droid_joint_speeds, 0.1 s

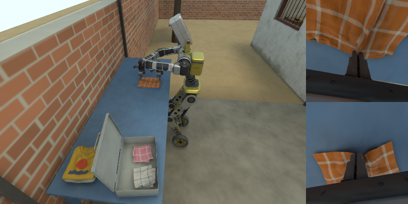R joints 69 21 -82 78 -115 82 53, 517 -81 39, 12 0 -99, 6 -100 0, 2. L joints 89 -6 -113 93 95 -66 101, 291 -94 39, -12 -1 -99, 6 -100 0, 2. Torso joints 397. Base. Camera 76 1432 1013, 15 -75 -65, -98 -18 -1

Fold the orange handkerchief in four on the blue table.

[0.32, 0.14, -0.18, 0.20, 0.31, 0.03, 0.10, 0.96, 0.17, 0.01, 0.20, 0.10, 0.14, -0.16, 0.06, 0.96, -0.001, 0.000, 0.000, 0.00]
